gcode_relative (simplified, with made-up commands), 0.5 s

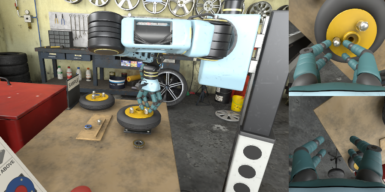R 445 -167 171, 0 0 -100, 3 100 0, 58, tips 18 -37 131, 19 37 131, -19 37 131, -19 -37 131. L 310 92 105, 0 0 -100, 98 -18 0, 25, tips 19 21 131, 19 -20 131, -19 -20 131, -19 20 131. Base. Camera -8 779 426, 42 -84 -34, -89 -46 5

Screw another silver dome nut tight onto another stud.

T1 G91 G1 X0.0 Y0.0 Z0.0 A0.0 B0.0 C0.0 S58.3
T2 G91 G1 X15.5 Y8.7 Z0.1 A-0.2 B0.0 C56.1 S25.3
